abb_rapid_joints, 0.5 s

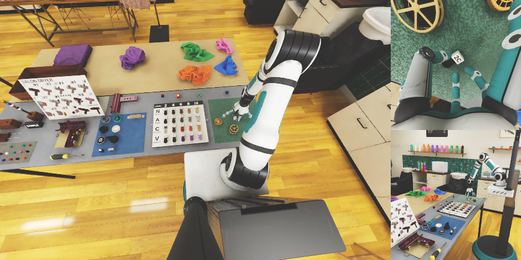R joints 23 44 113 0 22 -8, 487 -183 844, 0 0 -100, 97 -25 0, 43, tips 0 -31 147, 111 -36 130, 16 23 147, -17 23 146, -111 -36 130. Torso joints 763. Base. Camera 4 180 1688, 42 -4 -90, -10 -100 0
MoveAbsJ [23.2,44.3,113.4,-0.3,22.3,-8.2], vmax, fine, tool0;
g_MoveTo 42.7;
Set_thumb [0.0,-30.7,146.7];
Set_index [111.0,-36.3,129.6];
Set_middle [16.4,23.5,147.1];
Set_ring [-16.8,23.4,146.5];
Set_little [-111.5,-36.3,129.5];
Set_torso [763.4];
Set_base [0.0,0.0,0.0];

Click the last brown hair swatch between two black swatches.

MoveAbsJ [22.8,47.4,112.4,-0.2,20.2,-7.9], vmax, fine, tool0;
Set_thumb [0.0,-30.6,146.7];
Set_index [111.6,-36.6,129.0];
Set_middle [17.1,23.8,147.1];
Set_ring [-16.5,23.6,146.8];
Set_little [-111.2,-36.1,129.5];
Set_base [0.0,0.1,0.0];
